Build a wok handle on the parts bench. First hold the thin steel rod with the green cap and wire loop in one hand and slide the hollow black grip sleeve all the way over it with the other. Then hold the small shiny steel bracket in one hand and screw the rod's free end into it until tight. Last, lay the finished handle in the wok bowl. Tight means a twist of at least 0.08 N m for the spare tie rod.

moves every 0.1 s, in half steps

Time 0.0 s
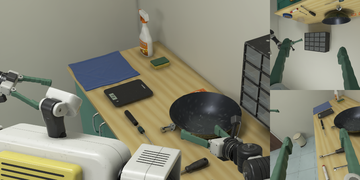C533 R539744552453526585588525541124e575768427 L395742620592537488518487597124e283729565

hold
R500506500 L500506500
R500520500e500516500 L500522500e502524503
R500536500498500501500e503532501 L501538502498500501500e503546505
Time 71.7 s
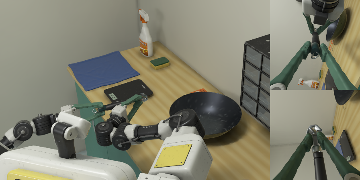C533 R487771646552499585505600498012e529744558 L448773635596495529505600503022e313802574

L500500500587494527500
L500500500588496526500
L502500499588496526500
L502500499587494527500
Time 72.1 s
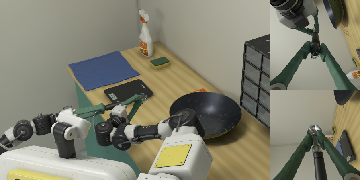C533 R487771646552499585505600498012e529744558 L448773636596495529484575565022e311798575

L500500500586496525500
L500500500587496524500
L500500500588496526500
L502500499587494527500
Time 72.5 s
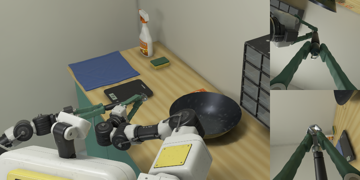C533 R487771646552499585505600498012e529744558 L448773636596495529472514595022e309795576

L502500499587494527500
L500500500588496526500
L500500500588496526500
L500500500587496527500
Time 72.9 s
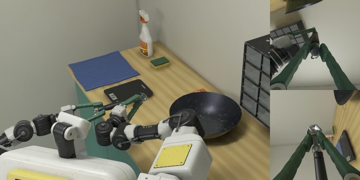C533 R487771646552499585505600498012e529744558 L449774635595494529472446580022e308792577

L500500500581496525500
L500500500550498516500
L500500500516498504500
L500500500503500501500
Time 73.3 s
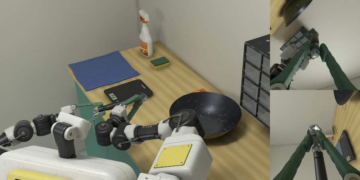C533 R487771646552499585505600498012e529744558 L449774635595494529477422559022e307790578

hold
L501500502500500500518
hold
L500500500
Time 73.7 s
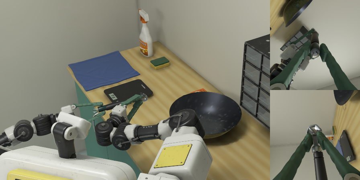C533 R487771646552499585505600498012e529744558 L449774636596494529478422558025e307790578

hold
hold
hold
L500500500492500498500
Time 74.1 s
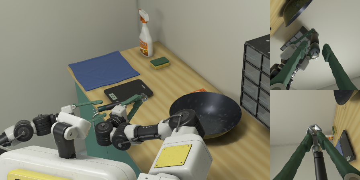C533 R487771646552499585505600498012e529744558 L449773636596494529477423559040e307790578

L500500500462502488500
L500500500431504479500
L502500499414506475500e503508498
L502500499412506474500
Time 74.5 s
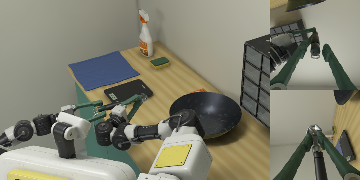C533 R487771646552499585505600498012e529744558 L449773635596494529471468590040e308792578

L500500500413506473500
L500500500413504473500
L500500500412504474500
L500500500412506474500
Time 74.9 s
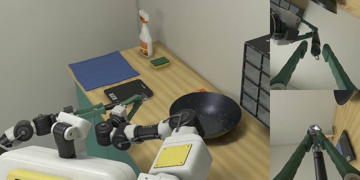C533 R487771646552499585505600498012e529744558 L449773635596495529475537589040e309795576

L500500500413506473500
L500500500413504473500
L500500500413504473500
L500500500413506473500
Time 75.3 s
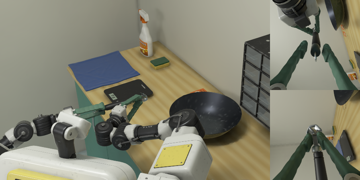C533 R487771646552499585505600498012e529744558 L449774635595494529492589546040e312799575

L500500500412506474500
L500500500413506476500
L500498500414506475500
L500500500413506473500
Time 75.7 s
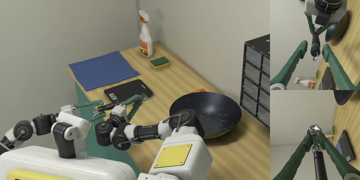C533 R487771646552499585505600498012e529744558 L449773636596494529512597480040e314803574

L500500500412504474500e509514495
L500500500412504474500
L502500499413506473500
L500500500413506473500
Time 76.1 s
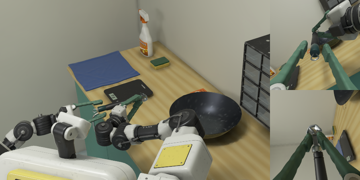C533 R487771646552499585505600498012e529744558 L449773635596494529527559424040e317807572

L500500500412506474500
L500500500412506474500
L500500500414504475500
L500500500414504475500
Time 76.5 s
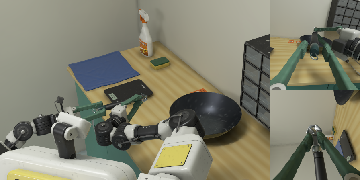C533 R487771646552499585505600498012e529744558 L449773635595494529529493405040e321811571

L500500500413506473500
L500500500413506473500
L500500500412506474500
L500498500412506474500
